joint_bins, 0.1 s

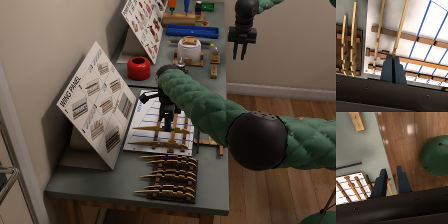R joints 116 57 -110 120 -77 85 -42, 659 -260 167, 0 1 -100, -98 -21 0, 21. L joints 109 35 -117 96 104 -73 66, 828 153 60, 0 0 -100, 20 -98 0, 3. Torso joints 503. Camera 536 1075 878, 24 -75 -61, -95 -32 2

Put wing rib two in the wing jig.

128 128 128 128 128 128 128 48 126 128 128 128 127 129 129 0 128
